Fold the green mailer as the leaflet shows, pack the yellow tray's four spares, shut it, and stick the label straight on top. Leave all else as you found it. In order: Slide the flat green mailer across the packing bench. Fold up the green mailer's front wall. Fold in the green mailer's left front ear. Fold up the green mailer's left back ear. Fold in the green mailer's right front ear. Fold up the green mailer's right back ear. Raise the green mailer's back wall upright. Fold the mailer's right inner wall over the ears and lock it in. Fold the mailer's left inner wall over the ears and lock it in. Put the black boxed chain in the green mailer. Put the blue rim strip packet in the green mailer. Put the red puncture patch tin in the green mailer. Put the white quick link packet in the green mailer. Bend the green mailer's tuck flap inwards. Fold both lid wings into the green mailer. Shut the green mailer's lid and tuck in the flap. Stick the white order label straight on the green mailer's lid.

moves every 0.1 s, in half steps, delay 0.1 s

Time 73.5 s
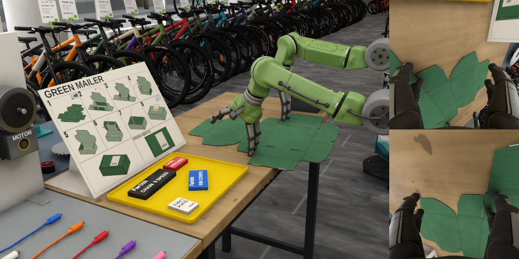C520 R563616626470595504583528451126t518426647i518579644m482574647r482426647e649560585 L525612550467585542433448553126t518574647i518416642m482426646r482574647e612578490

Ri500492503 Li500510504
Ri500493503 Li500510504e507504496
Ri500493503 Li500511505e506504497
Li500511505e506504497
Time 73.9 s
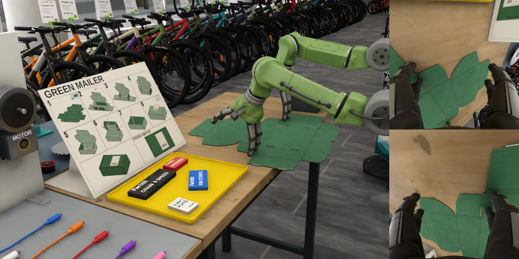C520 R564616626470595504583528451126t518426647i518577645m482574647r482426647e649560585 L526612550467585542433448553126t518574647i518421644m482426646r482574647e613579490

R500500500500500500500i500492503 L500500500500500500500i500511505
Ri500491503
R497498503 Li500503501
R490488513503502506500 Li500497499
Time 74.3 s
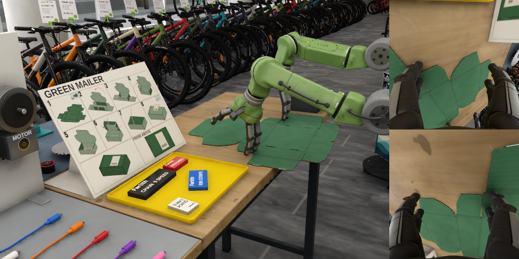C520 R563616626471596504583527451126t518426647i518573647m482574647r482426647e649560585 L525612550468585541433448553126t518574647i518431649m482426646r482574647e612578490

R485486521504502510500 Li500495498
R487498518504502507500i500503499 L506498503i500495498
R494512511503502506500i500505499 L506498506501502501500i500495498
R506514503501502501500 L506498508
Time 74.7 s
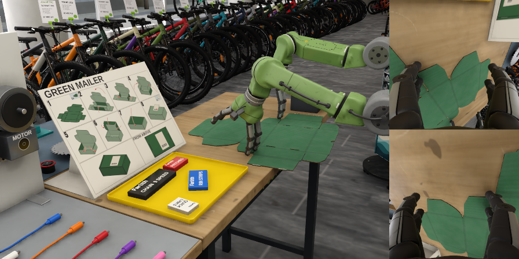C520 R560615630467594507581532451126t518426647i518570648m482574647r482426647e648559586 L526612550467585542433448553126t518574647i518427647m482426646r482574647e613579490

R517508494499500499500i500503499 L506498508501502501500i500497499
R525510489497498494500 L506498508503502503500
R528510489497500494500i500505498 L506498506
R525510489497500497500i500506498e507504496 L504498504503502500500e496508501
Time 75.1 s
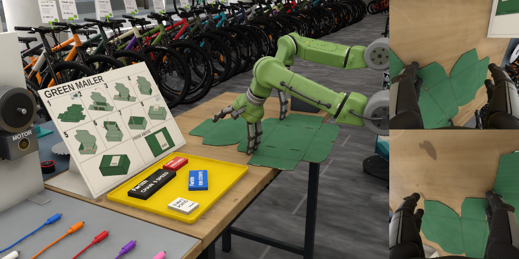C520 R563616629469595506582530450126t518426647i518570648m482574647r482426647e649560586 L526612552467584543435446553126t518574647i518424646m482426646r482574647e613579490

R524508487497500497500i500507497e511508494 Le496506501
R523508489497500497500i500508497 Li500501500
R516498490499500499500 L503490500t500496500i500505500m500504500r500496500
R511470489499500499500i500506497 L507462499t500490500i500511500m500510500r500490500
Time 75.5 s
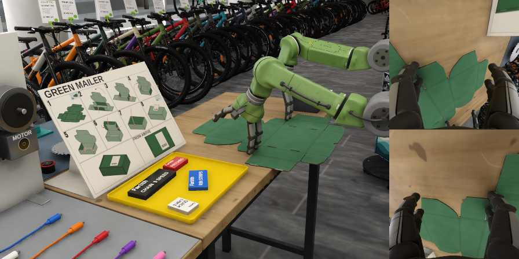C520 R567617627472596504582526450126t518426647i518574647m482574647r482426647e651561585 L527611553467583544435446554126t518574647i518425646m482427646r482574647e613580490

R508450474499500496500i500501499 L521444496497498500500t500488500i500513500m500512500r500488500
R510468439499500484500i500498501 L558464490494496500500t500490500i500512500m500512500r500489500
R512500405497502475500i500497502 L593496485491492497500t500493500i500512500m500512500r500489500
R512514391496502473500 L609516484491490494500t500495500i500513500m500512500r500489500
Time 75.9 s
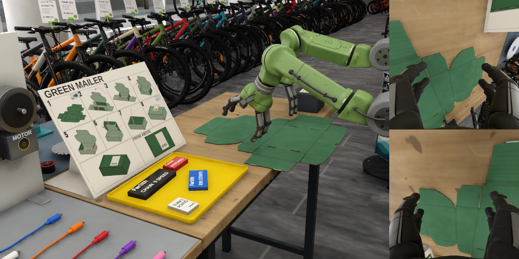C520 R569611618479598503584519449126t518426647i518576646m482574647r482426647e651560582 L535604551467585541434448553103t518560647i518441646m482441647r482560647e616580490

R509516394497500475500 L610524482491490494500t500495500i500513500m500512500r500489500
R509518408496500476500i500499500 L609526484490492496500t500494499i500513496m500512496r500489498
R508514429497502480500 L609526484490492496500t500493499i500513490m500512491r500489493
R507508462 L609526484490492496500t500492500i500513485m500513485r500488488
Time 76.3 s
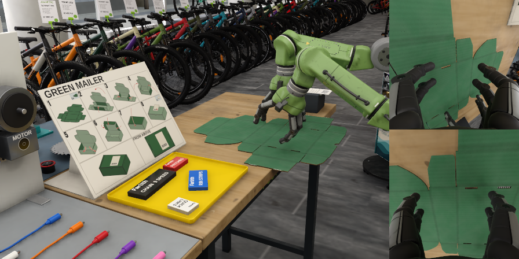C520 R572615597497600501585503448126t518426647i518574647m482574647r482426647e647558574 L558609548466588534429453552078t518552646i518458644m482457644r482545646e632584483

L612526484490492496500t500491497i500504493m500504493r500489486
R503498500 L610526485490490496500t500490493i500503494m500503493r500496493
L606526484489490494500t500490490r500498496
L596524485491492494500m500502497r500499498
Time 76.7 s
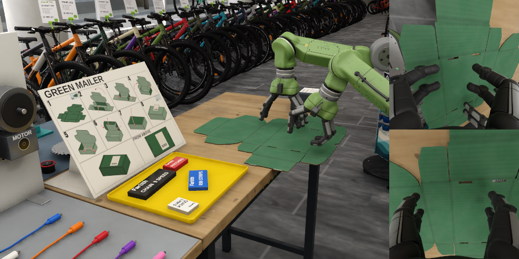C520 R572616594500600501585501448126t518426647i518574647m482574647r482426647e646558572 L581614544466591525424458550056t518540641i518467632m482467633r482533632e645586473

R500500500 L579520488493494496500t500496494
L547512493t500497495
L518504496t500497497i500501499m500502499r500499499
Lt500498501i500505498m500506498r500495498
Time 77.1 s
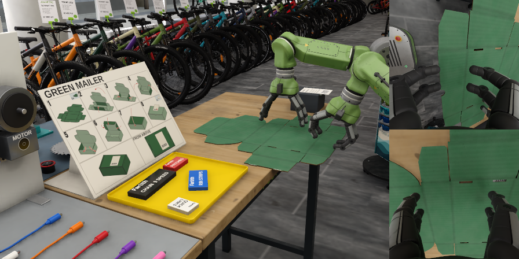C520 R572616594500600500585500448126t518426647i518574647m482574647r482426647e646558572 L594618542467592520421462548049t518533633i518468631m482468631r482532630e649585465

Lt500500501i500499500m500499500r500501500
Lt500500499i500498501m500498501r500502501
Lt500500497
hold
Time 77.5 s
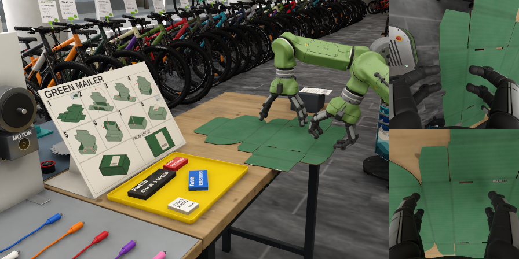C520 R572616594500600500585501448126t518426647i518574647m482574647r482426647e646558572 L594618542468593520421462549048t518532631i518468631m482468631r482532631e649585465

hold
L501500501
L501502504
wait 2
L501498499
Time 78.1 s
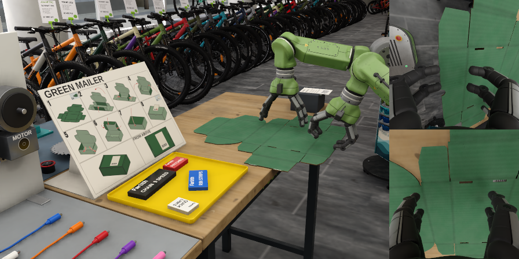C520 R572616594500600500585501448126t518426647i518574647m482574647r482426647e646558572 L594618542468593520421462549048t518532631i518468631m482468631r482532631e649585465

hold
R504512499499498499500 L504518499
R504530499 L508542497500498500500
R504540499 L500550503
R503542497 L487538510501498499500
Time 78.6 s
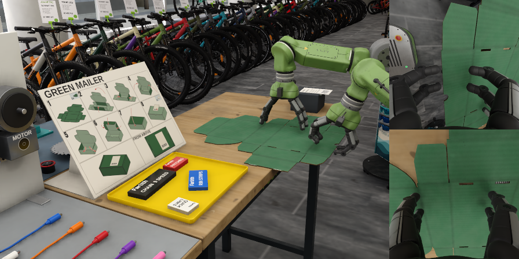C520 R572620594501600500586499448126t518426647i518574647m482574647r482426647e646559572 L595624542468593519421462548048t518532631i518468631m482468631r482532631e649586464

R503530497 L480512514500498497500
R506522497499498499500 L476484516499500496500
L475462514494500492500
Ri500498501 L476448513491500489500
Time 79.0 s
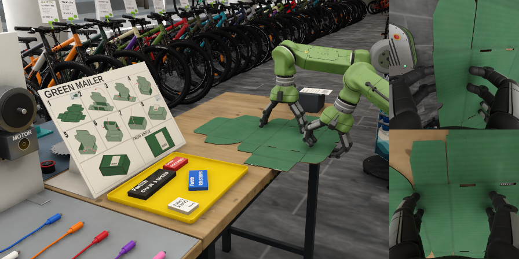C520 R572622594499600500586500449126t519426647i518575646m482575646r482426647e646560572 L591625545470594518419465548049t518532631i518467631m482467631r482532631e648586468

Rm500498501 L472444517493500487500i500502499m500502499
L462448524491500486500
Rt499500500i500497501 L453460530490500484500i500505498m500505498
L446472534490500482500
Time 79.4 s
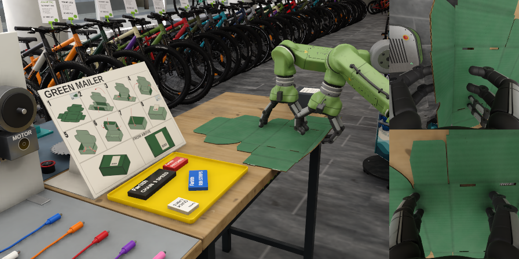C520 R572622593500600500586500448126t519426646i518575646m482575646r482426646e646560572 L585615548479597513417476550051t518532631i518465631m482465631r482532631e640584480

R507522499m500498501 L442490536489500480500i500505498m500506498
L442504536489500483500i500505499
Ri500497502m500497501 L448518533491500486500i500505499m500506499
L455526529494500489500
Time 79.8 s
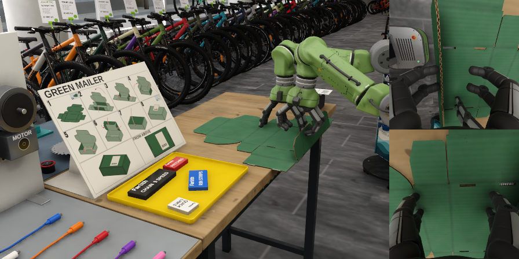C520 R572622593500600500585500448126t519426646i518575646m482575646r482426646e646560572 L574614555492600505415491551050t518532631i518467630m482466630r482532631e627578495

Ri500496502 L470520519496500493500i500505499
Lm500505499
Rt499501501 L510492493503500506500
L535476479506500511500t500500501i500504502m500505501r500501502
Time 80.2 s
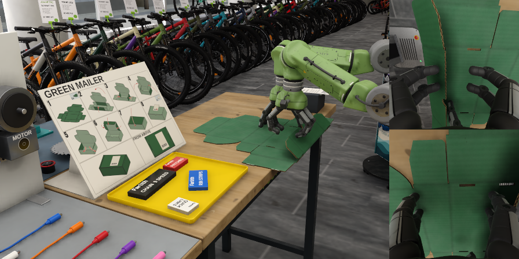C520 R572622594500600500585500448126t519425646i518574647m482574646r482425646e645560573 L570617557497600502414496551049t518532631i518467630m482467630r482532631e620575501

Rm500498502 L558466467509500517500t500504506i500501508m500501508r500507509
R508522497t499502500i500495501m500496501r500502500 L570464457511500520500t500510514i500489519m500490519r500511515
R513504493t500507500i500492500m500492500r500507500 L570464443511498517500t500514513i500480517m500481517r500515512
R517478489t500512500i500487500m500488500r500513500 L560464428509500514500t500511508i500484508m500484508r500511507
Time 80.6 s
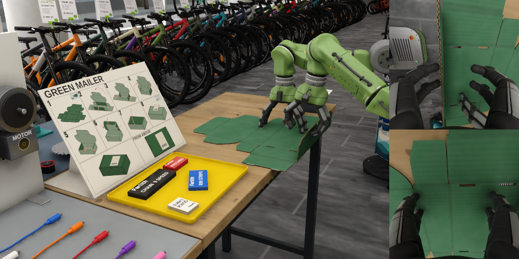C520 R572622593500600500585500448126t519425646i518574646m482573647r482425646e646560572 L581610550484598510416482551062t518540642i518462645m482462645r482542643e631579490

R527470473t500513501i500488500m500488500r500514501 L549476411506500511500i500492500m500491500r500506502
R541480456t500509500i500488500m500489500r500512500 L539494395504500510500i500497498m500497498
R549494447t500506500i500488500m500489500r500512500 L535508385503500508500t500502500i500499498
R546498447t500505500i500495500m500496500r500505500 L532510385504500507500t500502500
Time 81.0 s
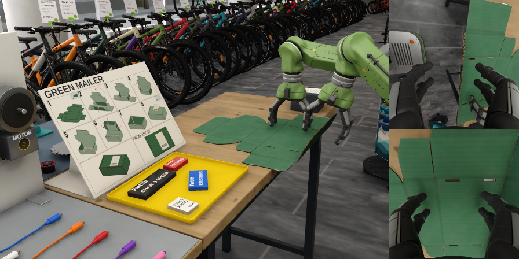C520 R578618587500600500586500449101t518440647i518557647m482558647r482442647e652562569 L590606531476596515418472549082t518548647i518450647m482450647r482550647e646582471

R532502464t500506500i500495500m500496500r500505500 L528510398504500507500
R514502486t500506500i500498500m500499500r500502500 L524508414501498507500
Rt500507501i500481500m500481500r500519500 L517506443500498506500
Rt500499500i500499500m500497500r500502500 L508502474
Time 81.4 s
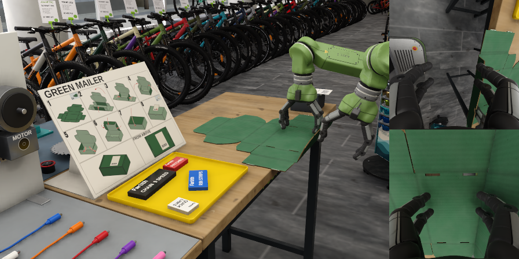C520 R584618581500600500586500449087t518448647i518551647m482552647r482449647e659565566 L595608510471594518419466548084t518550647i518450646m482450647r482551647e666580455

Rt500499500i500501500m500499500r500501500
Rt500500499i500508500m500507500r500492500
hold
Rr500497500
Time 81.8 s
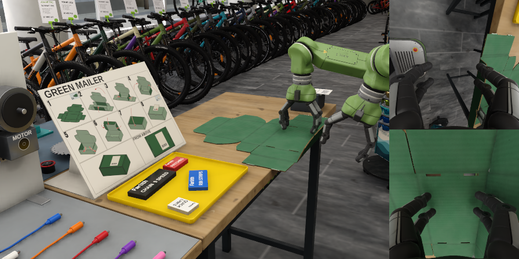C520 R584619581500600500586499449084t518449647i518549647m482549647r482451647e658564566 L595608509471594517419466548084t518550647i518450646m482450647r482551647e670579454

L501500499
R501508499 L497522500
R499522499500502500500 L492552503500502500500
R499528499501504501500 L482568507
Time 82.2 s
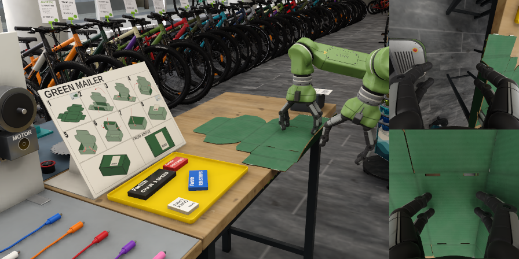C520 R584620581500600500586499449085t518449647i518550647m482550647r482450647e658565566 L594611509471594517419466548084t518550647i518450646m482450647r482551647e670579454

R499526499 L472568511501502501500
R500526497500502500500i500499500m500499500 L461550520500502500500
Rm500498500r500498500 L446530529
Rm500497500r500497500 L438506534497500494500
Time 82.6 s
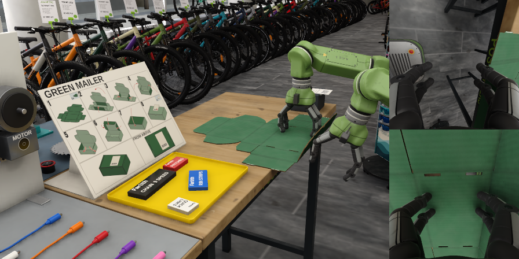C520 R583622581499600500585500447086t518450647i518552646m482552646r482451646e658565566 L588624512471594518420466550084t518550647i518450646m482450647r482551647e668582457

L441486537496500490500
Ri500497501r500497501 L452474548494500489500
Rm500496501r500496501 L466474560493500490500
Ri500496501m500495501r500495501 L488478567493500490500
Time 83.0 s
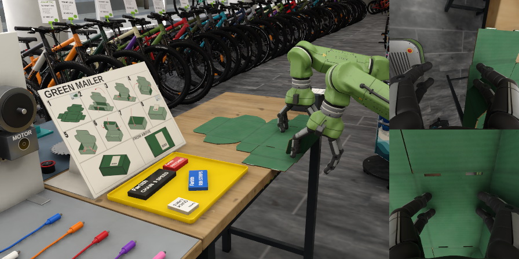C520 R583622581500600500585500447087t518449647i518553646m482553646r482452646e657566566 L577621521477596514418473551084t518550647i518450646m482450647r482549647e652586468

Ri500495501 L507484566494500489500r500502500
Rm500494501r500494501 L527492561494500489500
Ri500495502 L544500549494500489500r500502500
Ri500494502m500493502r500494501 L554506534496500490500r500502500
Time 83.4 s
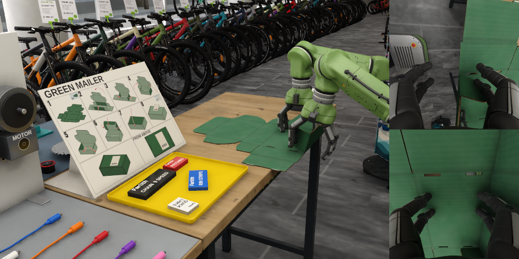C520 R583622581500600500585500447087t518449647i518552646m482553646r482451646e658566566 L581618534485598509416482551084t518550647i518450646m482450647r482550647e641585477

Rr500493501 L555512515497502494500
Ri500494502 L538512504
Rm500493501r500493501
Ri500494501m500493501r500493501 L479498496501500499500
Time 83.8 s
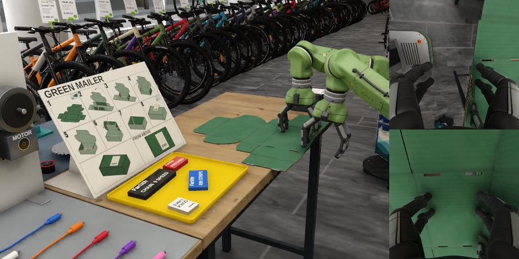C520 R583621581500600500585500447086t518449647i518551647m482552647r482451647e657565566 L591620537487599508416485552084t518550647i518450646m482450647r482553647e642585476

Ri500494501 L446490492501500501500r500498500
Rr500493500 L432484475504500507500
R501526499i500494501m500493500 L433480454507500510500r500498500
Rr500492500 L454458449507500510500
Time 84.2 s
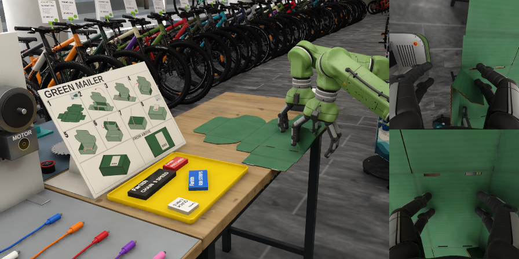C520 R583621581500600500585500447086t518449647i518551647m482552647r482451647e658566566 L580617534485598510416482552084t518550647i518450646m482450647r482551647e640584478

L473426465t500499500i500501500
R501524499503500503500i500493501m500494501 L460428492496500496500t500494500i500507499m500506500r500494500
R501524499506500508500r500492500 L424452517487500485500t500489493i500512492m500511493r500488493
R501522499509502514500 L393476535484500476500t500490492i500513489m500511492r500488491
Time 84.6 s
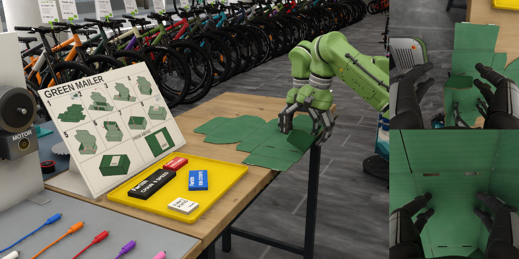C520 R583621580498600501585502448085t518449647i518550646m482549646r482448647e658566566 L572604528484598511417481552076t518546646i518454646m482453647r482547646e638581479

R503522500513502518500 L381488540483500475500t500493492i500511486m500511486r500488486
R504520499513502521500m500496501 L383494542483500475500t500496494i500504493m500504493r500496493
R504520499514502523500r500496500 L387494540483500475500t500497496i500502495m500504493r500496493
R501522499514502520500r500497500 L398504537486500477500r500498497e386412561
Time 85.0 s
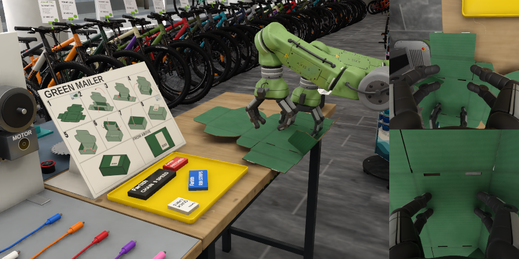C520 R584621580486599508584516448086t518449647i518551646m482550647r482447647e666570563 L548602535504600498415505553052t518536636i518467632m482466634r482534634e611565496

R501522499511502517500e528512491 L417522536490500484500t500499498i500501499m500502497e407430551
R500524500507502513500m500496501r500498500 L441538531496498493500t500498497
R499524501i500492501 L462548527t500497499i500502499m500502499r500498499
Rr500499500 L480542520t500497501i500506498m500506498r500494498
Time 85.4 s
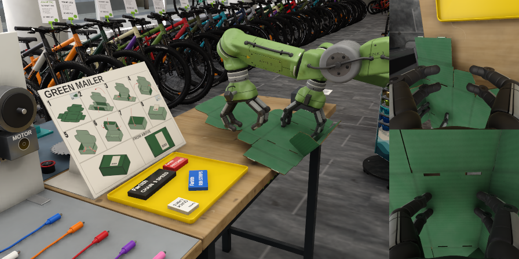C520 R584620580477596513582527450085t518449647i518551646m482549646r482447647e673572561 L533606542516598491416518552049t518534633i518468631m482468631r482532631e589550507

Rm500497501 L492526511t500499498i500499500m500499500r500501500
Rr500501500 Li500498501m500498501
hold
Ri500492502r500502501 L499504501500500500500
